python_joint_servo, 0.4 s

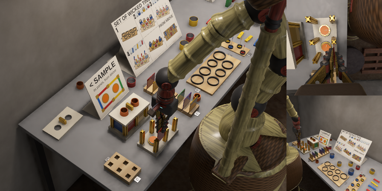R joints -37 -19 39 127 1 32 121, 271 183 141, 0 1 -100, -100 -9 0, 2. Torso joints 258. Base. Camera -300 985 1398, 44 -52 -74, -75 -66 2
arm.servo_j([-0.643, -0.329, 0.685, 2.221, 0.015, 0.563, 2.114])
arm.gripper.move(0.002)
torso.move(0.258)
base.move(0.000, 0.000, 0.000)

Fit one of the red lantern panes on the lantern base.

arm.servo_j([-0.641, -0.267, 0.760, 2.202, 0.022, 0.442, 2.104])
arm.gripper.move(0.000)
